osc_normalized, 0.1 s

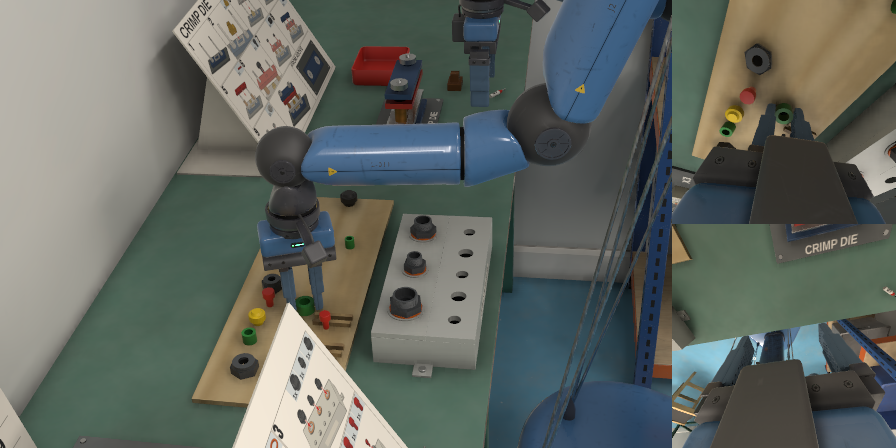R 315 -159 130, 0 0 -100, 0 -100 0, 94. L 517 279 20, 0 0 -100, -94 -35 0, 25. Base. Camera 181 1307 857, 22 -80 -55, -97 -21 -8

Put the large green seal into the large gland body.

[0.000, 0.000, 0.000, 0.000, 0.000, 0.000, -1.00, 0.001, 0.000, 0.035, 0.000, 0.000, 0.000, 1.00, 0.000, 0.000, 0.000]
